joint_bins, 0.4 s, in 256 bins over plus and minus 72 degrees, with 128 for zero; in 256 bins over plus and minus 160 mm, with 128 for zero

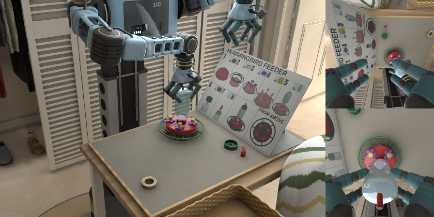R joints 84 14 -99 113 -100 83 9, 319 29 147, 0 0 -100, 3 -100 0, 36, tips 19 -26 111, 19 27 113, -19 27 113, -19 -27 112. L joints 119 42 -98 101 -67 97 -31, 446 156 378, 0 0 -100, 0 -100 0, 45, tips 19 31 115, 19 -31 115, -19 -31 115, -19 31 115. Torso joints 730. Base. Camera 1225 -672 711, -73 50 -46, 55 83 1

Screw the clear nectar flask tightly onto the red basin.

123 128 132 127 125 133 210 49 128 128 128 128 128 128 128 128 128 128 128 128 128 128 128 128 128 128 128 104 128 128 128 128 128 128 128 128 128 128 128 128 128 128 128 128
